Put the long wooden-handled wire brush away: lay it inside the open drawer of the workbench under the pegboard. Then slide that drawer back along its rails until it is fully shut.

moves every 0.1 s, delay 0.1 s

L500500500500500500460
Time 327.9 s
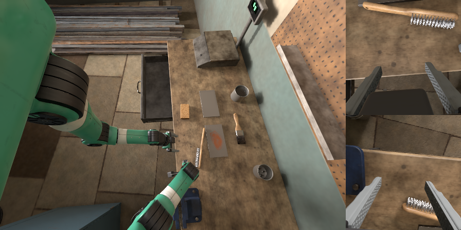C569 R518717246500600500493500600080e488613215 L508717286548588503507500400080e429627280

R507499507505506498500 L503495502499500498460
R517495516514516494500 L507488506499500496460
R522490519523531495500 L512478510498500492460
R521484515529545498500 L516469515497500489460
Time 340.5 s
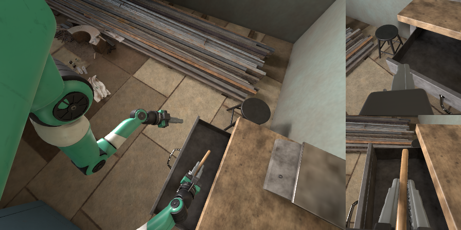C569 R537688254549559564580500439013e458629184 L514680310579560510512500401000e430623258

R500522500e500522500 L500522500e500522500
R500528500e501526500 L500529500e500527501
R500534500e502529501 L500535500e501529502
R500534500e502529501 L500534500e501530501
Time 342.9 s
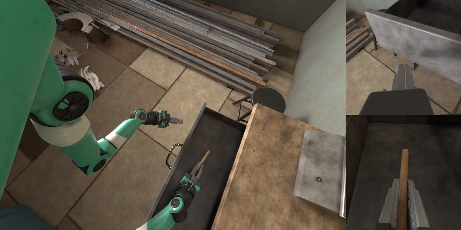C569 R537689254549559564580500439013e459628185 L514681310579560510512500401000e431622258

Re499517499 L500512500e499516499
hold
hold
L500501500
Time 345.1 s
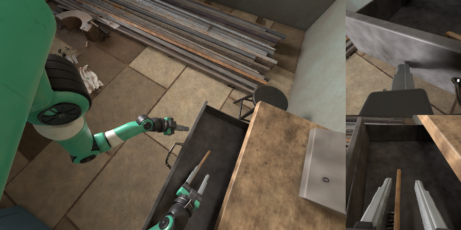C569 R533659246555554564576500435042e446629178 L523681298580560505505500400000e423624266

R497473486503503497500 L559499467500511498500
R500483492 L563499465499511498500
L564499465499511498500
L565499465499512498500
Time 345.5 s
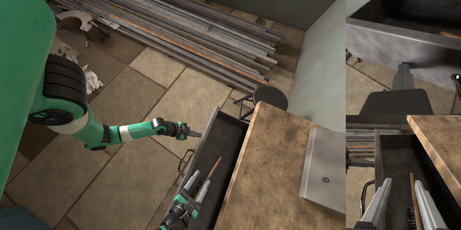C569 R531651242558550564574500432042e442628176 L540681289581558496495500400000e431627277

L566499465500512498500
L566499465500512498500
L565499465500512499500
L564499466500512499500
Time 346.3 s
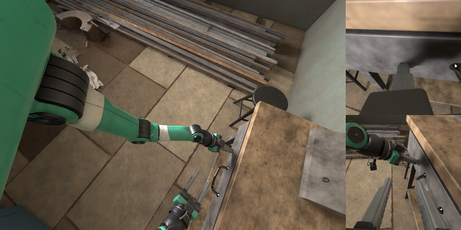C569 R531650242559550564574500432042e441628175 L578681269580556476471500404000e469626282

L534499482500506499500
L526500487500505499500
L517500491
hold
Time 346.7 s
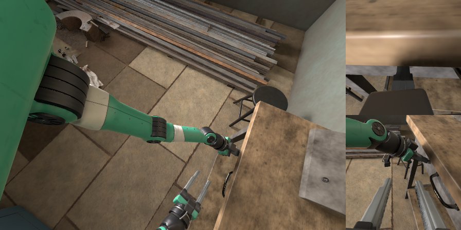C569 R531650242559550564574500432042e441628176 L588681263578555470465500406000e484620282

hold
L503500499
hold
hold
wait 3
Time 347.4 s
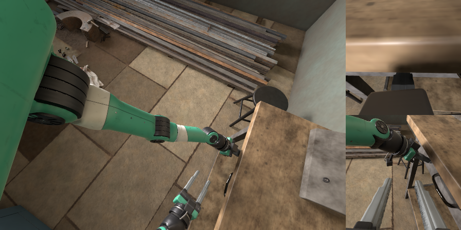C569 R531650242558550564574500432042e442628175 L590681262578554469463500407000e488618282

R502500498
hold
hold
R502500499
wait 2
L489499506500499500540
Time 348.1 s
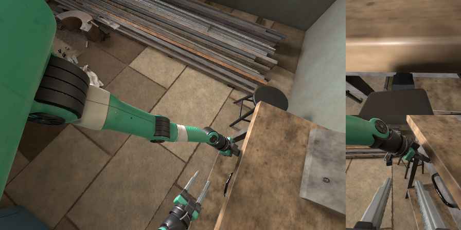C569 R532650241558550564574500432042e442628176 L589681262578554469463500407000e488618282

L475498513500497500540
L460496522500495500540
L451494527500492500540
L452490527500490500540
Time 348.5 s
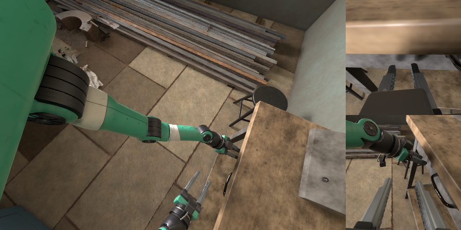C569 R532650241558550564574500433042e441628176 L582680266579555471466500406035e480622282

L457489525500489500538
L464489521500490500500
L471491518500491500500
L481493512
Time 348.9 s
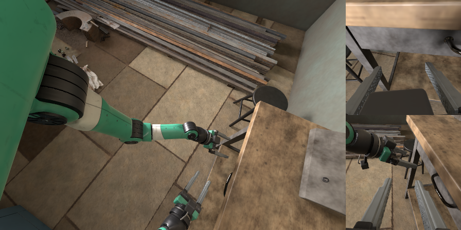C569 R532650241558550564574500433042e441628176 L571677273581555479475500403080e462628282

L490496507500496499500
hold
hold
hold
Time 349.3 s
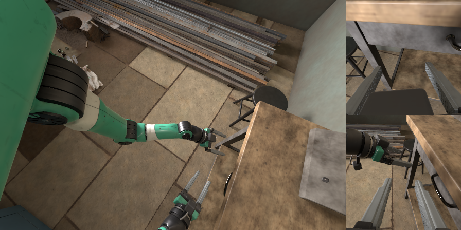C569 R532650241558550564574500433042e441628176 L566676276582554483480500402080e456629282

hold
hold
hold
hold
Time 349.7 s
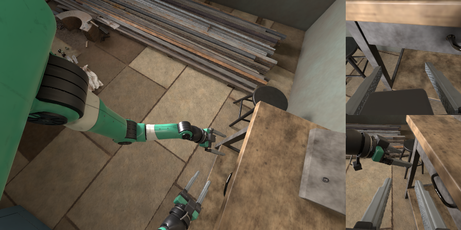C569 R532650241559550564574500432042e441628176 L566676276582554483480500402080e456629282

hold
hold
hold
hold
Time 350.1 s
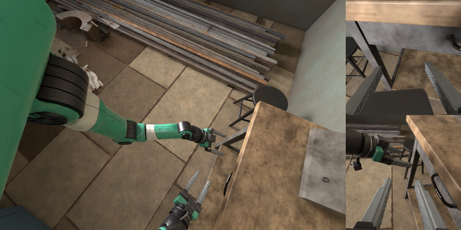C569 R532650241559550564574500432042e441628176 L566676276582554483480500402080e456629282

done
